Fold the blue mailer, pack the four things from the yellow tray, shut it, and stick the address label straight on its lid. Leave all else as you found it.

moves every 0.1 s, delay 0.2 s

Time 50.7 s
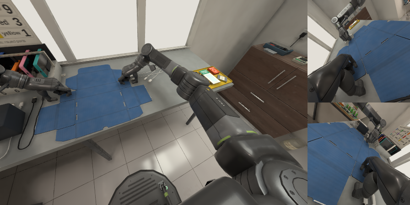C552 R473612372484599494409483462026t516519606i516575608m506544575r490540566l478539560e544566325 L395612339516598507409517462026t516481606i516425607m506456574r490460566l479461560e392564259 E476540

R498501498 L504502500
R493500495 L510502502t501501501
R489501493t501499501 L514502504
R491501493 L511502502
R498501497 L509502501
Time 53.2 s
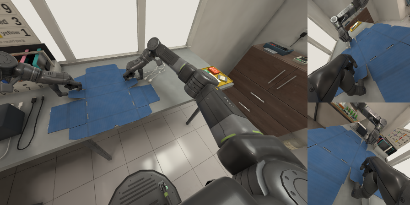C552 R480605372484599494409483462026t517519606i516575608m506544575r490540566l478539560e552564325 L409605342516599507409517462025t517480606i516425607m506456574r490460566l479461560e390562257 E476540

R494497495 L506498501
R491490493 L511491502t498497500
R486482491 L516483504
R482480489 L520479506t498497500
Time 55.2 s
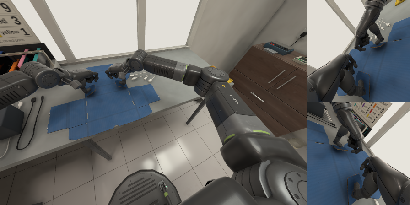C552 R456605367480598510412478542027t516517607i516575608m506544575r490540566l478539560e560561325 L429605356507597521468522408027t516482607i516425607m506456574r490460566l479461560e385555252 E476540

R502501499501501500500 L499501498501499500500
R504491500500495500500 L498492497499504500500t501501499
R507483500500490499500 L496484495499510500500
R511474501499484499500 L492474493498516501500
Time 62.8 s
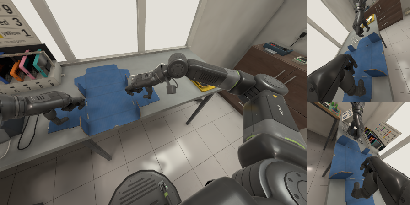C552 R493592332481598501402481502026t516519607i516575608m506544575r490540566l478539560e599556312 L429592305512598514434518428026t517482607i516425607m506456574r490460566l479461560e368551216 E476540

R532520548500477500500 L443520507500523501500
R529528545500479499500 L447527508500521501500
R523531536501483499500 L457531507500517501500
R513529522501489499500 L474529504500511501500
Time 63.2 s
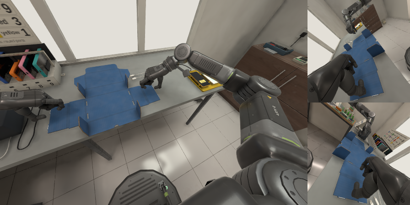C552 R506597350482598495405481473026t516519607i516575608m506544575r490540566l478539560e597559312 L408597307516598509415518450026t517482607i516425607m506456574r490460566l479461560e369555216 E476540

R505520508 L490521502
R501510500
hold
L501499499
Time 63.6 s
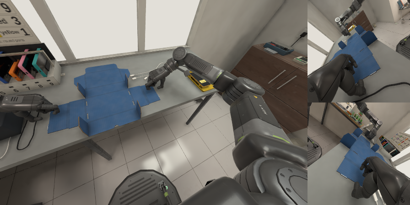C552 R511607357484598493410482461026t516519607i516575608m506544575r490540566l478539560e590564315 L399607309516598507409518462026t517482607i516425607m506456574r490460566l479461560e371560222 E476540

hold
hold
hold
R499504499 L501505500
R499510499 L501510500
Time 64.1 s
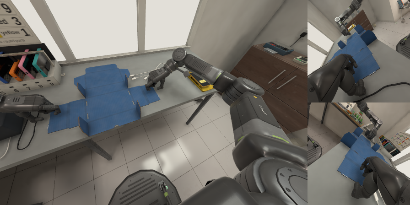C552 R511608357484598493409483461026t516519607i516575608m506544575r490540566l478539560e590564316 L399607309516599507409517461026t517482607i516425607m506456574r490460566l479461560e371560223 E476540

R499513499 L501513500
R498510498 L502510501
R493504496 L507505503
R489502494 L512502505t499500500
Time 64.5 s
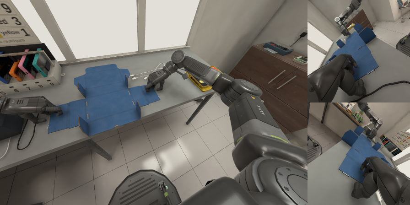C552 R511611357484598493409483461026t516519606i516575608m506544575r490540566l478539560e590565316 L399611309516599507409517461026t517482607i516425607m506456574r490460566l479461560e371561223 E476540

R490502495e495499503 L511502504
R495501497 L506501502499500499500
R496495497 L505495501e500496503
R496488497 L506488501t499498500
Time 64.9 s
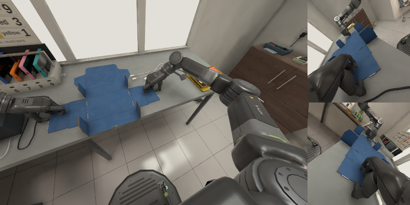C552 R508611357484599494409483462027t516517607i516575608m506544575r490540566l478539560e588566317 L401611311515599507409517461028t517483607i516425607m506456574r490460566l479461560e371562225 E476540

R494481496 L507481502
R495478495t499503499 L507478501
R502485498t499504498 L500485498t499495498
R509495502t499505498 L493495495t499494497
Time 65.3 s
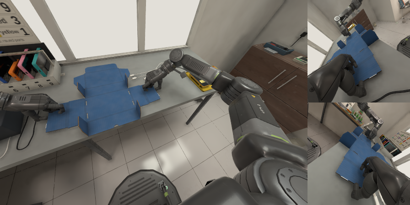C552 R507607356484599494409483462030t517515608i516575608m506544575r490540566l478539560e589564316 L402607311516599506410517461030t517485608i516425607m506456574r490460566l479461560e371560224 E476540

R511508504t500505498 L490508495
R508516503t500501499 L493515496t500499499
R504517500t500499500 L498517497t501502500
R500513499 L500513499t501502501
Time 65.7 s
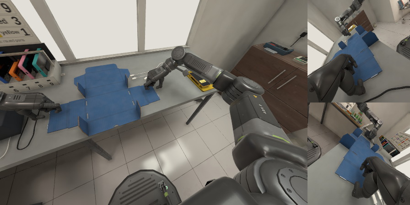C552 R510607357484598493409483461025t516520606i516575608m506544575r490540566l478539560e590563316 L400607310516598506410517461024t515479606i516425607m506456574r490460566l479461560e371559224 E476540

R495506497 L506507501
R490502495 L510502504
R491500495 L511501503
R495499497 L506499502t500501500e501497504
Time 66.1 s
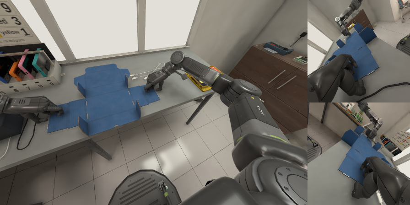C552 R509611356484598493409483461026t516519606i516575608m506544575r490540566l478539560e589566316 L400611310516598507410517461026t516481606i516425607m506456574r490460566l479461560e371562224 E476540

R496493497 L506494501
R495486497e498492502 L506486502
R494480496t500503499 L507480502t500497499
R493478495 L508478502t499496499
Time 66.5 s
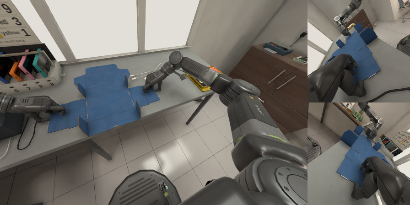C552 R508611356485599493409483462028t516516607i516575608m506544575r490540566l478539560e588566316 L402611311516599506410517461029t517484607i516425607m506456574r490460566l479461560e371561225 E476540

L508485501t499495498
R495493496t500505498 Lt499494498
Rt500505498
Rt500506498 Lt500494497
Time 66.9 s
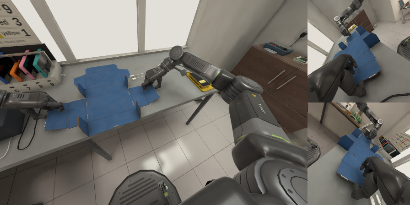C552 R506605356484599494409483462029t516516608i516575608m506544575r490540566l478539560e588563317 L403605311516599506410517461029t516484608i516425607m506456574r490460566l479461560e371559225 E476540

hold
R495493496t500506497 L507493502t500494497
R492483494 L509483503
R488474492t500506497 L514474505t500495498
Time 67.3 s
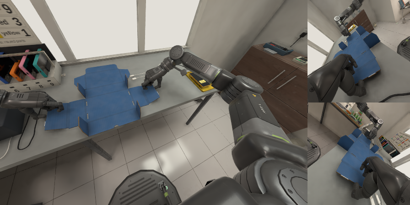C552 R506604356484599494409483462028t517517607i516575608m506544575r490540566l478539560e588563317 L402605311515599506410517461027t517482606i516425607m506456574r490460566l479461560e371559225 E476540

R485472490 L516471506
R483472490t499501500 L518471507t499498499
R483472491t499497502 L518471507t499503501e502487510
R481474490t500496502e489488506 L520474507t500504502
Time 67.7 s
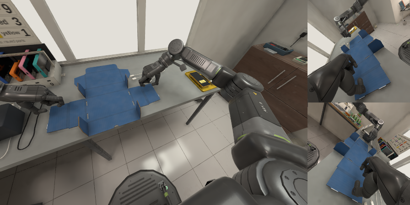C552 R502596353484598493409483461022t517523604i516575608m506544575r490540566l478539560e587560318 L407596313516598506410517461022t517477604i516425607m506456574r490460566l479461560e371557227 E476540

R480477490 L522477509
R476481488500502500500 L525481510500499500500t500502501
R473485488500504501500 L528485512501496499500
R472490488500507501500 L528490513501494499500
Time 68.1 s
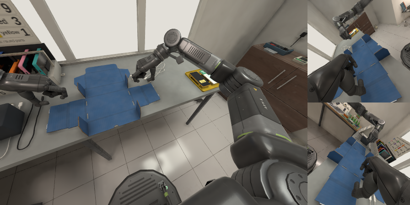C552 R495587350484598493409483461026t516519606i516575608m506544575r490540566l478539560e584556320 L414587316516598506410517461026t517481606i516425607m506456574r490460566l479461560e372552230 E476540

R473493489499508502500 L525493513501492499500
R482490492499507501500 L517492509501491499500
R495481497500504500500e498489501 L506488504500489500500
R506477493505501499500 L497481501500485501500
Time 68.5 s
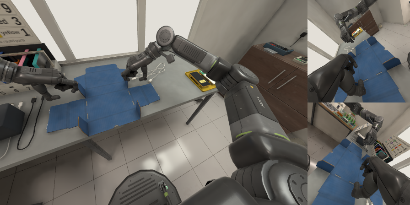C552 R484584346482598494407481469026t517519606i516575608m506544575r490540566l478539560e580555321 L424584321516598508413518454026t516482606i516425607m506456574r490460566l479461560e374550234 E476540

R512484480511499498500 L493477501499482501500e497481490
R513497465517498497500 L495479503499479501500
R512509456521498497500 L498487507499477501500
R511516453522498497500 L503495510498477501500
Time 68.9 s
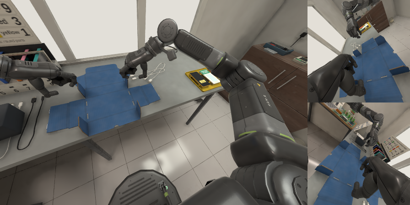C552 R486578342484599502406486469026t517519606i516575608m506544575r490540566l478539560e582551320 L423577322514598511423517438026t516482606i516425607m506456574r490460566l479461560e373546232 E476540

R510519452522498497500 L505500512498478501500
R509516458519498497500e514494493 L507500513498478501500
R506512466515498498500 L507501513498477501500
R504506480509499499500 L507501512498477501500
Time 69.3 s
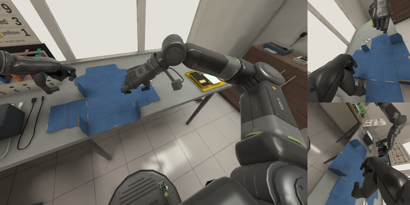C552 R490583327489595530406500465026t517519606i516575608m506544575r490540566l478539560e592549316 L424576326509599511444515418026t516482606i516425607m506456574r490460566l479461560e373541231 E476540

R502502490 L507501513498477501500
R501500497 L506501512499479501500e510484515
L505500511499482501500
L504500507499487501500
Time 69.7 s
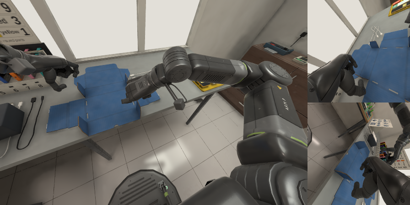C552 R491585320490591540407505464026t517519606i516575608m506544575r490540566l478539560e594547315 L426576331505599511470512405026t516482606i516425607m506456574r490460566l479461560e376535235 E476540

hold
hold
hold
R506500510496500500500 L493502492501507500500
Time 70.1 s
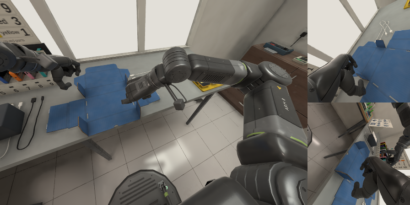C552 R491586320490591540407505464026t517519606i516575608m506544575r490540566l478539560e594547315 L427577334502599510484510402026t516482606i516425607m506456574r490460566l479461560e378532239 E476540

R511502522493499500500 L486506486501514500500
R516503531490499501500 L480509482501519499500
R515503531489498501500 L480509482501520499500
R516503530489499501500 L480509482501520499500
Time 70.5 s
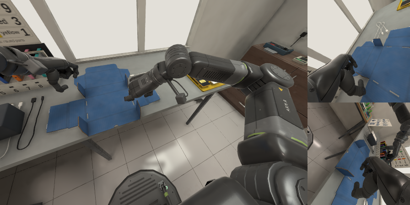C552 R493586325489593534407503463026t517519606i516575608m506544575r490540566l478539560e596548314 L424578331503599510474511404026t516482606i516425607m506456574r490460566l479461560e376534236 E476540

R516502530489499501500 L480509482501520499500
R516503530490499501500 L480509482501520499500
R516503531490499501500 L480509482502520499500
R515503530490498501500 L481509482502520499500e496513489
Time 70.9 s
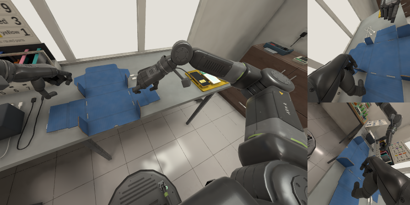C552 R499588336487597520408496462026t517519606i516575608m506544575r490540566l478539560e599551312 L417582325507599510450513414026t516482606i516425607m506456574r490460566l479461560e372541228 E476540

R515503530489498500500 L481509482501521499500
R515504530489498501500 L481509482501521499500
R515506530490499500500 L481510482501521499500
R514512527491499500500e486504507 L480510482502520500500
